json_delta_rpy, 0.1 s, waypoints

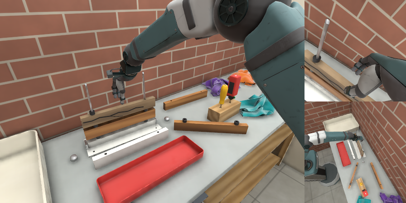R 737 143 201, 1 11 -99, 100 3 2, 46, tips 15 17 125, 24 77 125, 6 77 125. Base. Camera 105 299 527, 79 -39 -48, -46 -89 -3

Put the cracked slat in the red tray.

{"arm": {"position": {"x": -1.1, "y": 0.3, "z": -30.1}, "rotation": {"roll": -0.1, "pitch": 0.1, "yaw": 0.0}, "grip": 0.39, "thumb": {"thumb_x": 0.0, "thumb_y": 4.0, "thumb_z": -1.0}, "index": {"index_x": -1.0, "index_y": -5.0, "index_z": 0.0}, "middle": {"middle_x": 0.0, "middle_y": -4.0, "middle_z": 0.0}}, "base": {"forward": -0.1, "left": 0.0, "turn_left": 0.0}}
